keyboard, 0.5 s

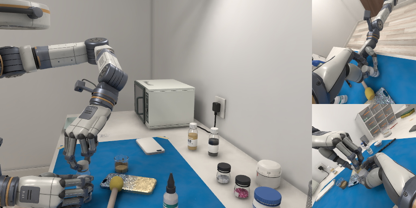R -177 314 546, 58 25 77, 81 -9 -58, 27, tips 15 25 124, 21 68 125, 4 68 125, -13 65 122, -28 65 109. L -176 270 551, -1 100 -3, 48 3 88, 17, tips 16 -31 124, 24 -61 125, 6 -64 125, -10 -43 56, -22 -42 51. Camera 370, 0 22 97, 100 0 0

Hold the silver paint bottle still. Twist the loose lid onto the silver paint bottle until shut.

R> x15 L> d2 f1 e57 l1 x15
